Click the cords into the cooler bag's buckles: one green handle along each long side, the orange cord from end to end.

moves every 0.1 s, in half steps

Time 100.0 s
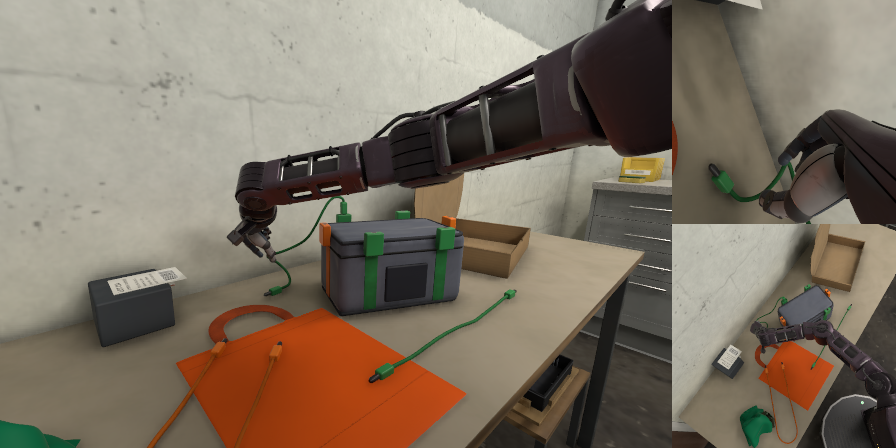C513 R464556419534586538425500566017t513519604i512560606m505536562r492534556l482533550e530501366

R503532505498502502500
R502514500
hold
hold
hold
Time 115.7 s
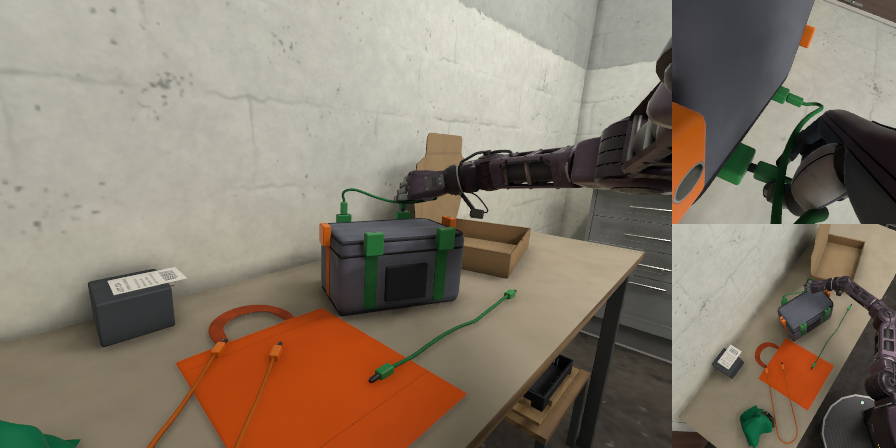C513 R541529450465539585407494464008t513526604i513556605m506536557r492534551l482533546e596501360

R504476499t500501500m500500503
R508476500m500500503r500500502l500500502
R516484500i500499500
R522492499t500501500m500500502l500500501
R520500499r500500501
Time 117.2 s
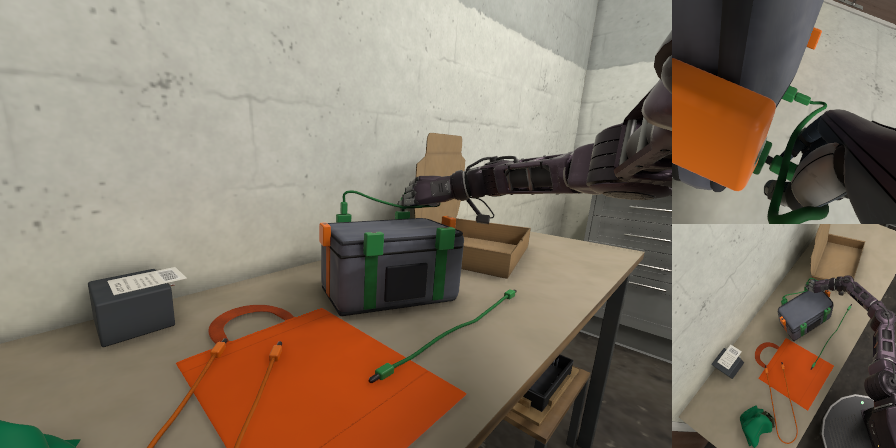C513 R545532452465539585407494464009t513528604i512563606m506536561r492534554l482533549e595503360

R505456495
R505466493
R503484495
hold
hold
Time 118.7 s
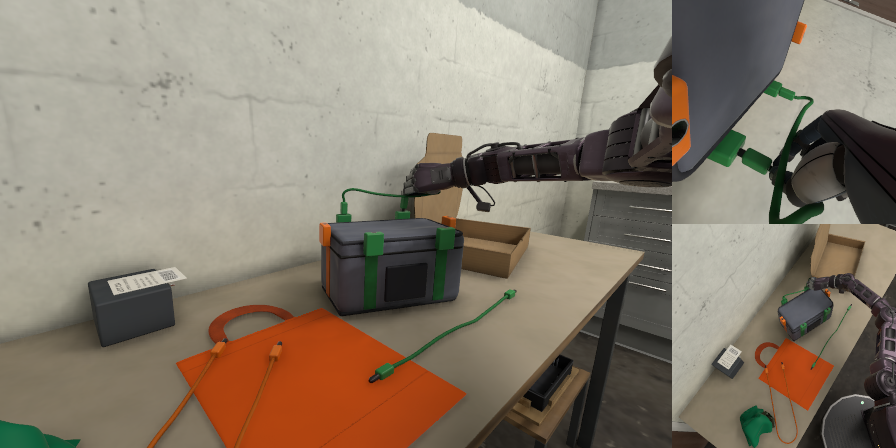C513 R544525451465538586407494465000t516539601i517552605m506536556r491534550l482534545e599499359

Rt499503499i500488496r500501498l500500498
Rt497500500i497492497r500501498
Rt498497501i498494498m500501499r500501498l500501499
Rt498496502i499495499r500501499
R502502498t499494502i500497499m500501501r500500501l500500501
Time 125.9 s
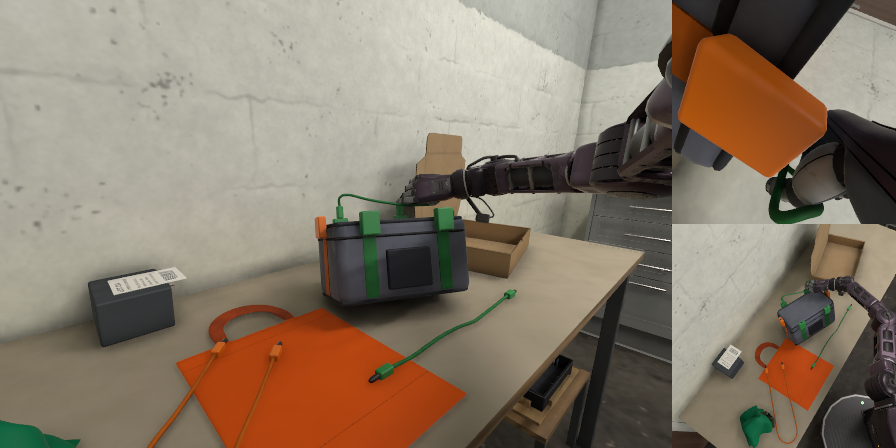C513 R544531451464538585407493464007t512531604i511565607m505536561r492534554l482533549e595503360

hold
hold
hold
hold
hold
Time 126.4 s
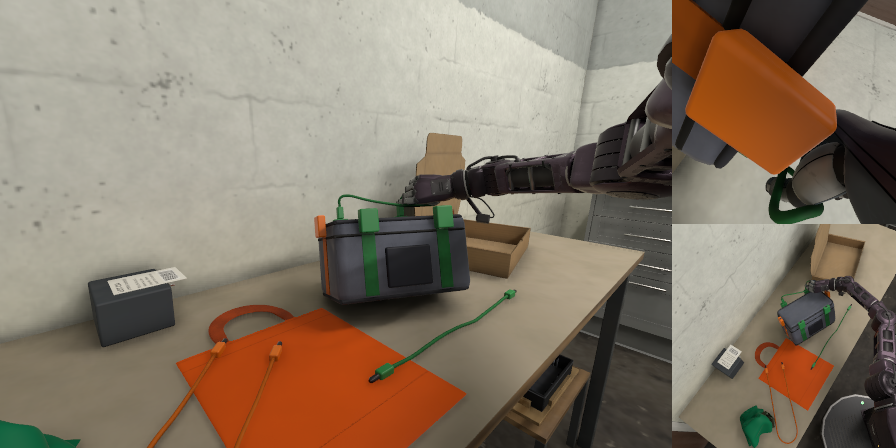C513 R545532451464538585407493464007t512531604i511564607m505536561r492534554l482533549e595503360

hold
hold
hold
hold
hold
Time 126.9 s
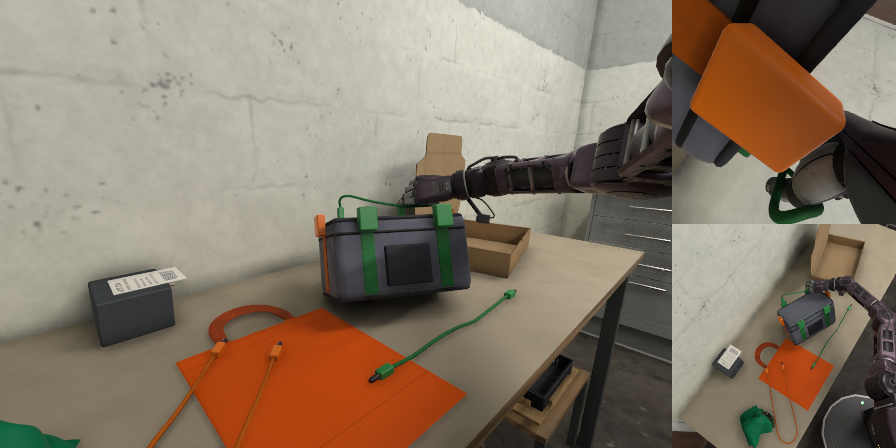C513 R545532451464538585407494464006t512531604i511563607m505536561r492534554l482533549e595503360

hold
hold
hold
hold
R503496497500502498500
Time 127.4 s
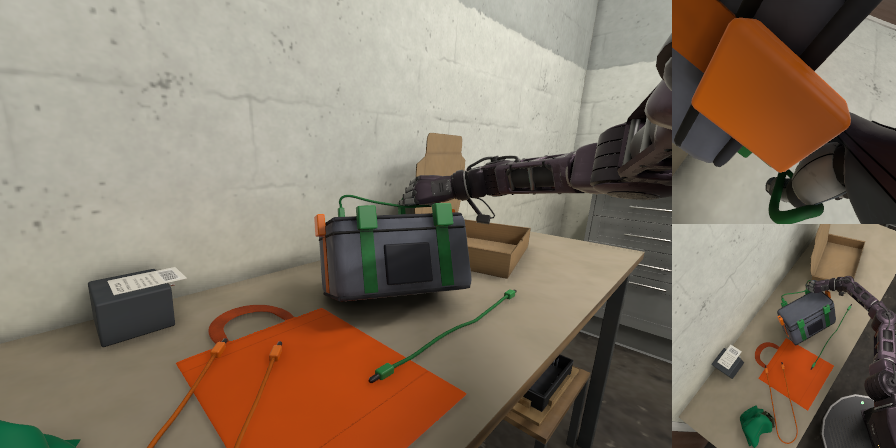C513 R545532451464538585407494464005t512531604i512562606m505536561r492534554l482533549e595503360

R502490491498502498500
R503486485495502497500
R501484485493502497500e517488492
R501484485493502497500
R502484489494502499500
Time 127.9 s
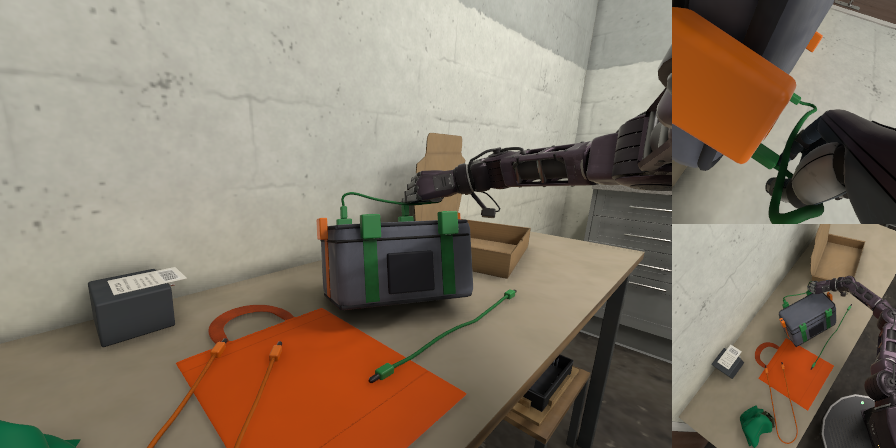C513 R545530447465544583407494464004t512531604i513558606m505536561r492534554l482533549e600500358

R500482492496502499500
R499480494493502497500
R497480495
R495482497496502499500
R498488500
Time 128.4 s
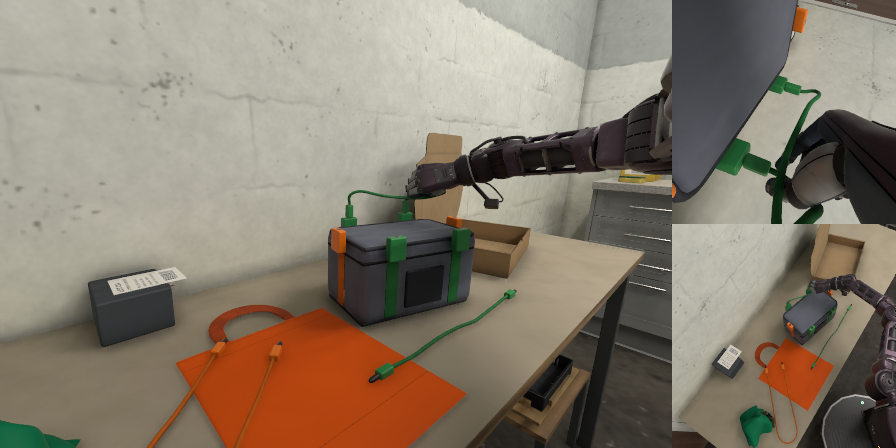C513 R545527445467548581406494465001t512531604i513553605m505536561r492534554l482533549e603495357

Rt500495500i500499500m500500502r500500502l500500501
hold
Rt501494500r500500501
hold
hold
hold
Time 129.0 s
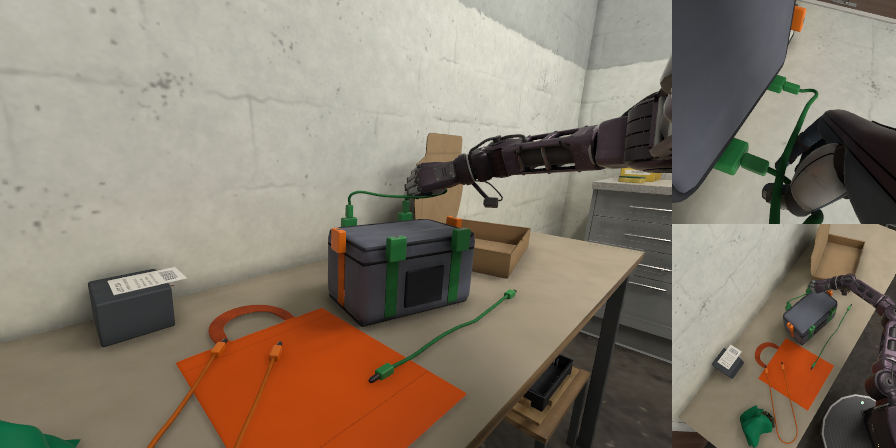C513 R545526445467548581406494465007t513525604i513553606m505536563r492534555l482533550e602494357

R497498495
R496498491
R495498487498500498500t500501500
R495498485
R495498485498500498500
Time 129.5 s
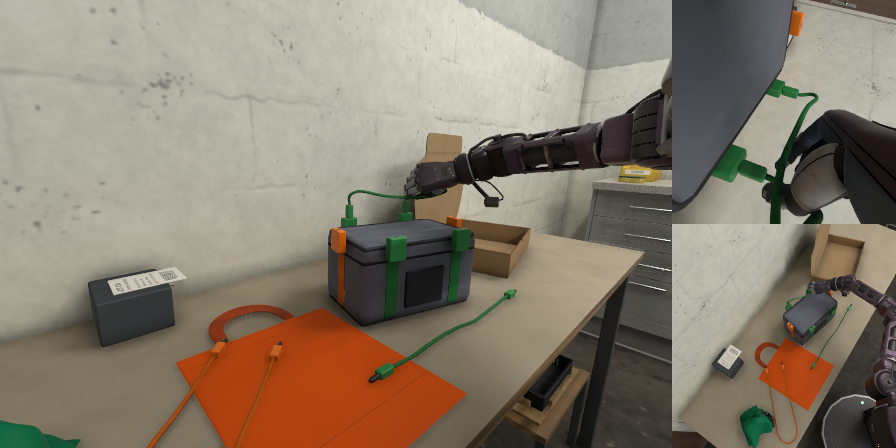C513 R544526443467549581406494465007t513525604i513553606m505536563r492534555l482533550e604493356

R493498485498500498500t499501500
R493498485496500499500
R491498486
R491498488498500498500
R489498488498500498500t500501501
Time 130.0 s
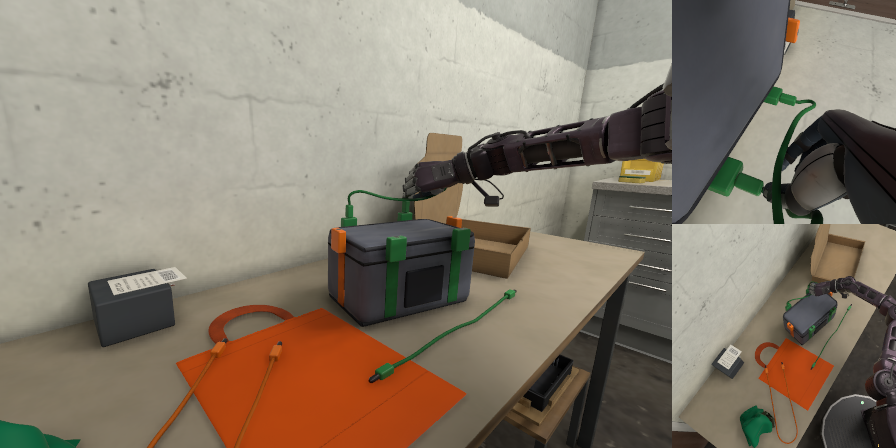C513 R543526440468552579406494466006t512526604i513553606m505536563r492534555l482533550e605491356

R490498490496500499500
R488496491496500499500t500501500
R488496491
R486496491498500498500
R486498491498500498500t500499500
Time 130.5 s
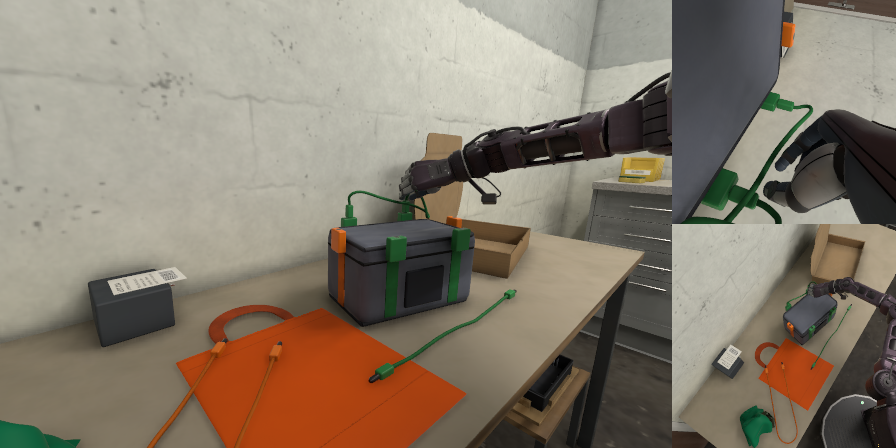C513 R541526439468554578406494466005t512527605i513553606m505536563r492534555l482533550e605489356

R486498493496500499500
R486498493496500499500
R486496493
R486496493498500498500
R486496493495500497500
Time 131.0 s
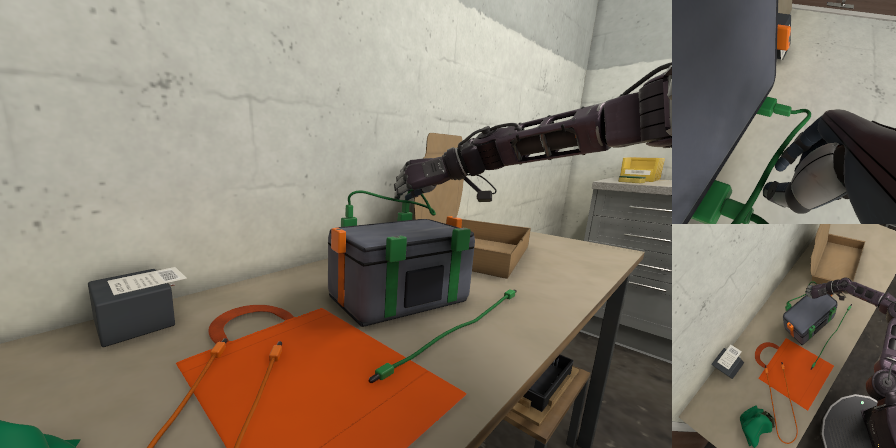C513 R538525437469557576406494466005t512526605i513553606m505536563r492534555l482533550e605486357

R486498493
R486498493496500499500
R487496495496500499500
R487494495
R484494493498500498500
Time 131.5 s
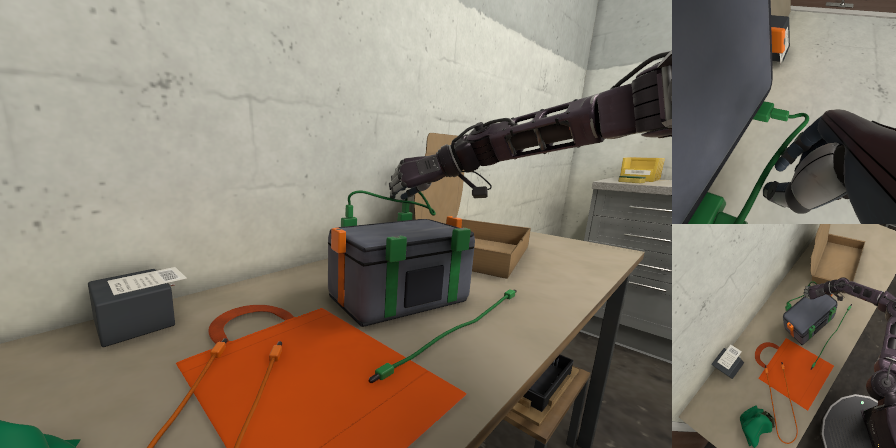C513 R535525436470560574406494466005t512526605i513553606m505536563r492534555l482533550e603483358

R486494493496500499500
R486494493495500497500
R488496494495500497500
R491498496
hold
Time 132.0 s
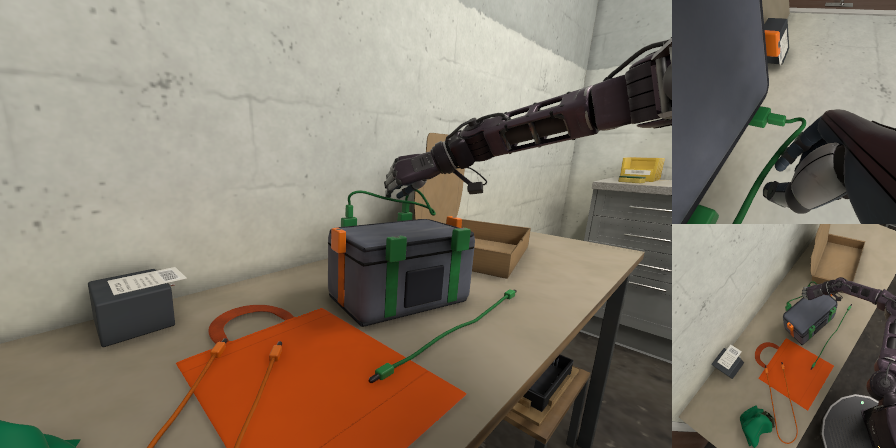C513 R533524435471563572406495467005t512526605i513553606m505536563r492534555l482533550e602480359

hold
R497496497
R497488497t500493500i500507500
R499478496
R501468494
R501460494t500497500
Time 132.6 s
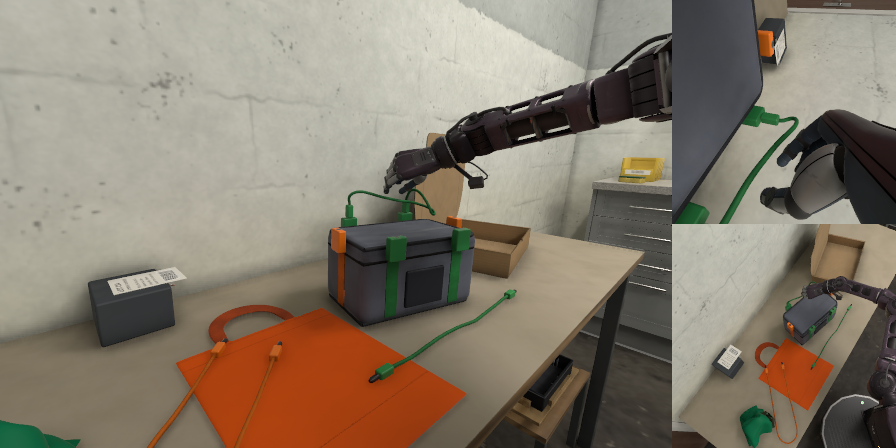C513 R533521435471563572406494467015t512520605i513559606m505536563r492534555l482533550e602478358

R499462494
R497468495
R497482497
hold
hold
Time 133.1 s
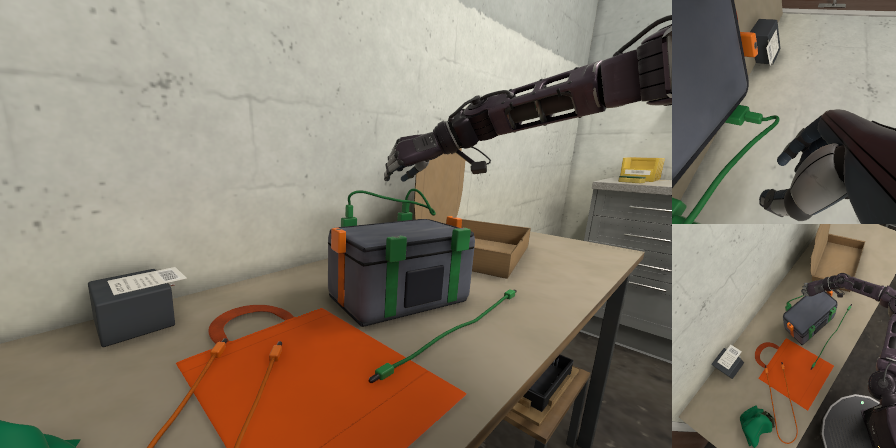C513 R533515434471563572406494467016t512519605i513559606m505536563r492534555l482533550e603474358

hold
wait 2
B498502495
B491507482
B481515464
B473523448
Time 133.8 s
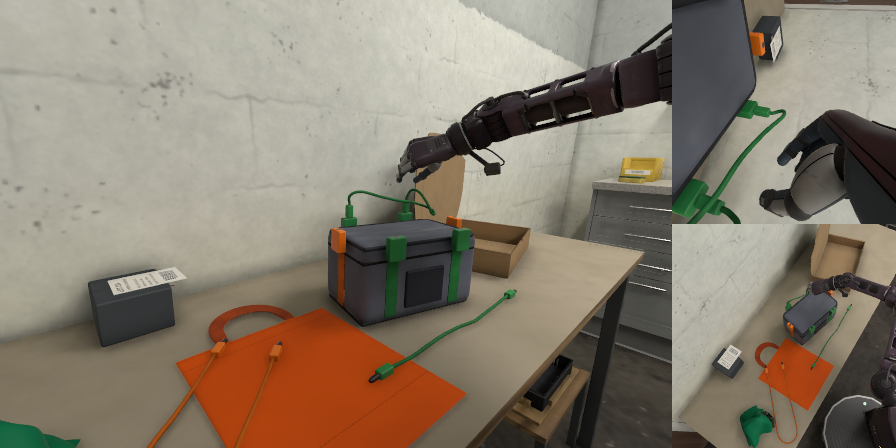C513 R544516434475563573404495471016t512519605i513559606m505536563r492534555l482533550e611474353

B469528438
B469528438
B472524444
B479518458
R493502504 B489509477
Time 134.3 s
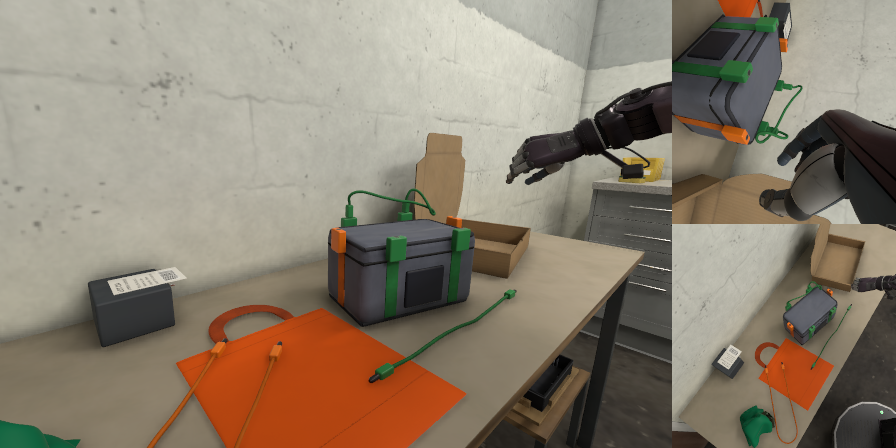C513 R595514419489563577401494491016t512519605i513559606m505536563r492534555l482533550e643474329

hold
hold
hold
hold
hold
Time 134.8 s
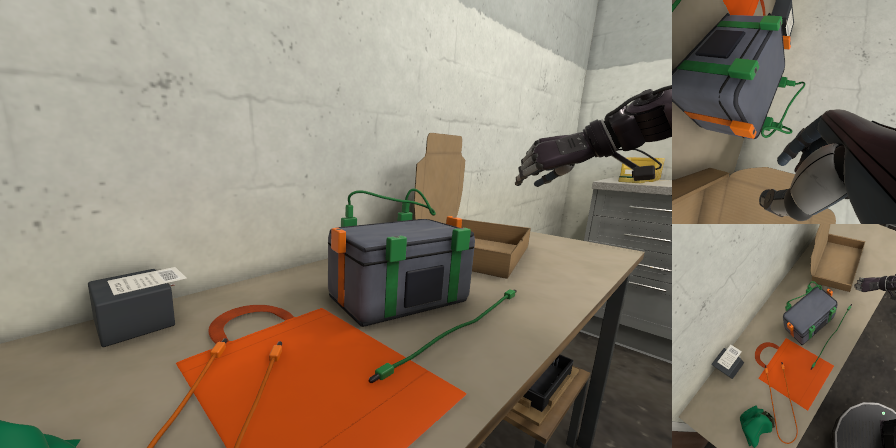C513 R597515420490563577400494492016t512519605i513559606m505536563r492534555l482533550e644474327

hold
hold
hold
hold
R495500497
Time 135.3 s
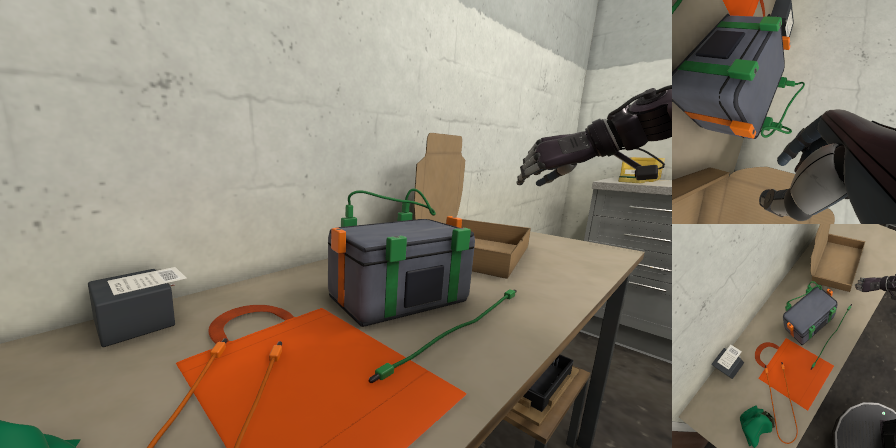C513 R597515419490563577400494492016t512519605i513559606m505536563r492534555l482533550e644474327

R485504489494504501500
R473512480487508505500
R451522464477514509500
R434532451468518513500
R419538440460522515500
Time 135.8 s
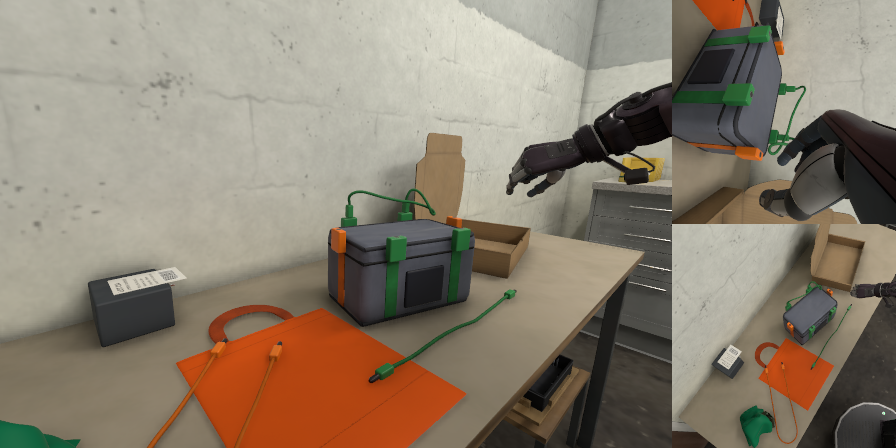C513 R588520412493575566401488504016t512519605i513559606m505536563r492534555l482533550e643468327

R412542438458526516500
R410544436456526516500
R409546434457526518500
R412546436457526518500
R412546436457526518500
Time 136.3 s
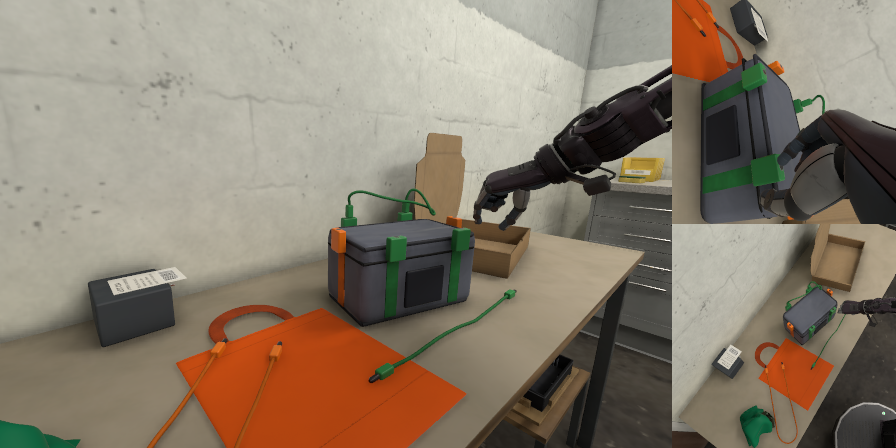C513 R567532395493593537407481532016t512519605i513559606m505536563r492534555l482533550e631456334

R412546436455526518500
R412546436455526518500
R414546437457526518500
R414546436457526518500
R414546436457526518500
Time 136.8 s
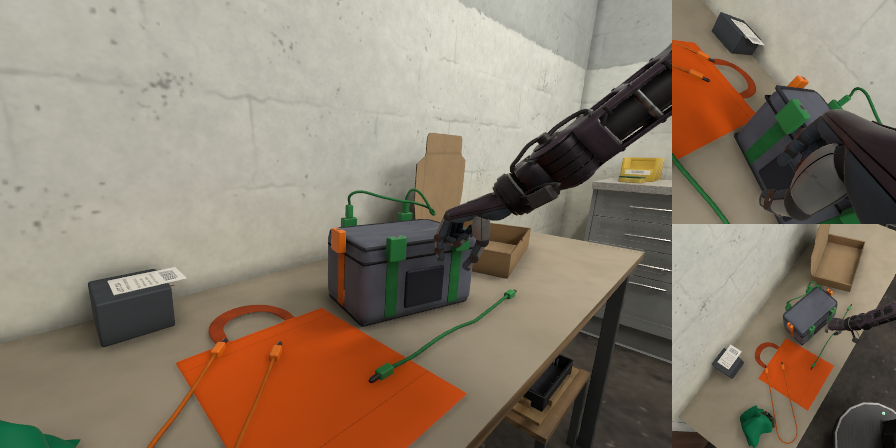C513 R548542380485599506418484555016t512519605i513559606m505536563r492534555l482533550e618457344

R414548436456526516500
R416550439458526516500
R423552442461524517500
R436554451469520515500
R453554464476514512500
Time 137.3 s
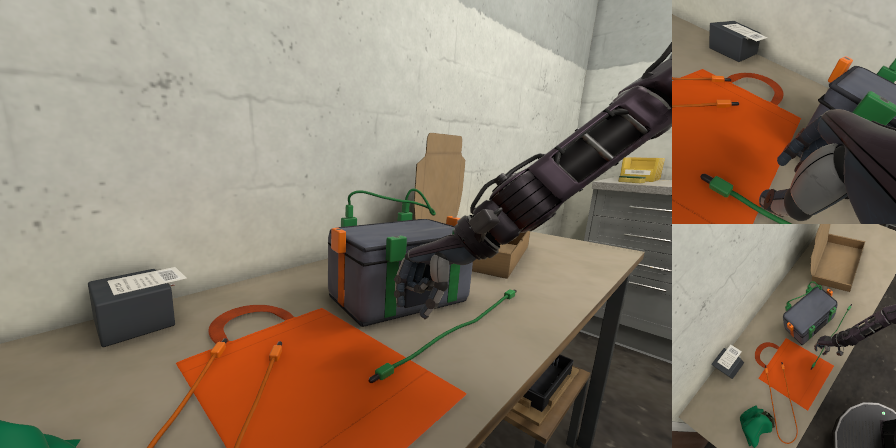C513 R528556364470592476434498575016t512519605i513559606m505536563r492534555l482533550e609473352

R473548480487508505500
R488538491
R497520497
R500506498
hold
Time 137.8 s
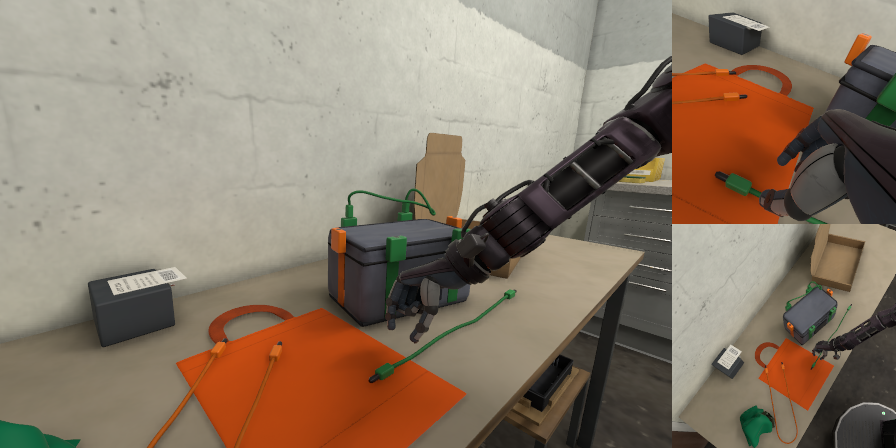C513 R525562362468591473436500577016t512519605i513559606m505536563r492534555l482533550e607481353

hold
hold
hold
R500500500
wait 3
R487514489500498500500
R475530479
R467546471498496502500
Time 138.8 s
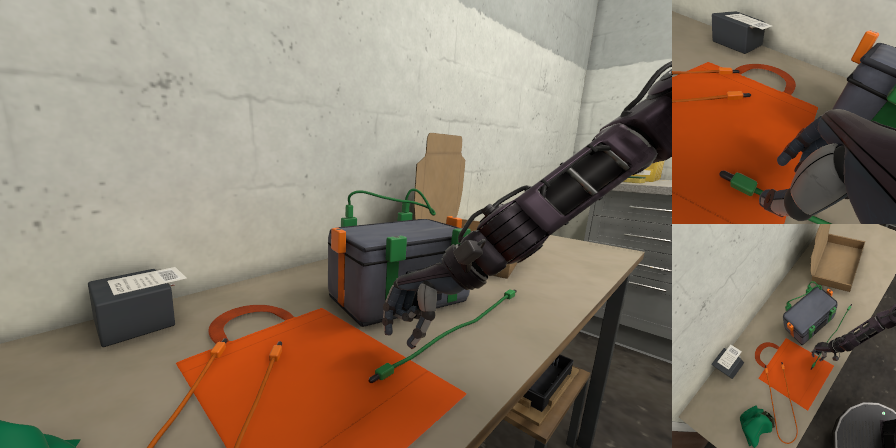C513 R523565360468591473435500576016t512519605i513559606m505536563r492534555l482533550e606485353

R467550473
R477544481
R487534489
R497518495
hold
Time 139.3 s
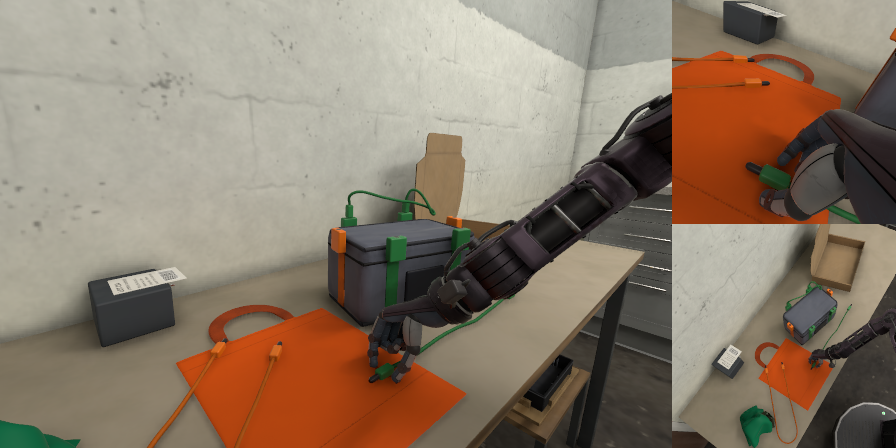C513 R519575357468590472434500575016t512519605i513559606m505536563r492534555l482533550e602495354

hold
Rt501507500i500494500
hold
Rt500507500i500494500
Rt500506500i500494500
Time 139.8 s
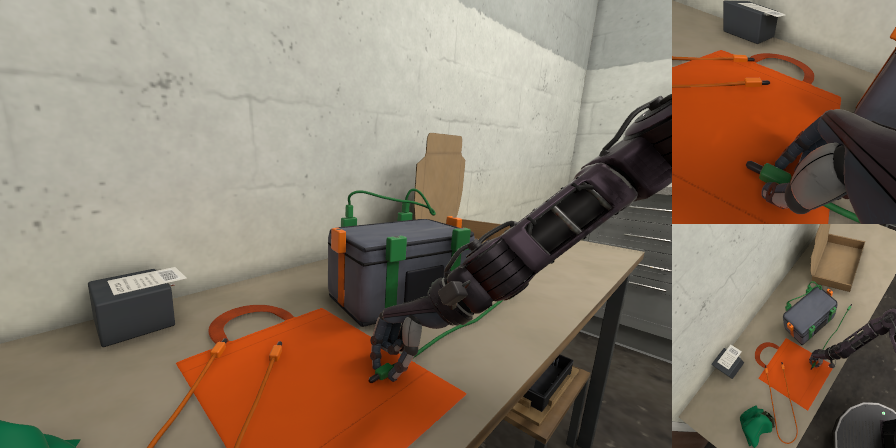C513 R519575356468590472434500575006t513526605i513554606m505536563r492534555l482533550e602495354

Rt499505500i500494500
Rt500505500i501494500
Rt500504499i501495499m500500499
Rt501508497i502491497m500500498r500500499l500500499
Rt501513495i502487495m500500497r500500497l500500498
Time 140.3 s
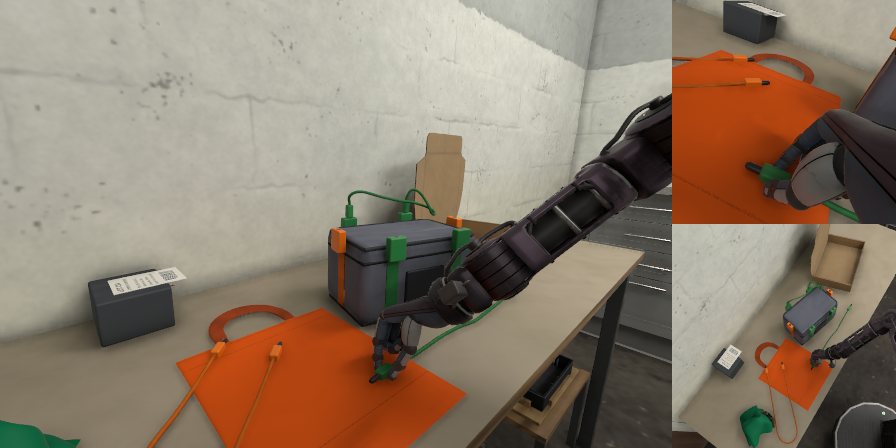C513 R519574357468590472434500575003t513528605i514550606m505536562r492534555l482533550e602495354

Rl501500498
Rt502515495i502487495m500500497l501500498
Rm500500497r500500498l501500498
Rt502514496r500500498
Rm500500497r500500498l500500498
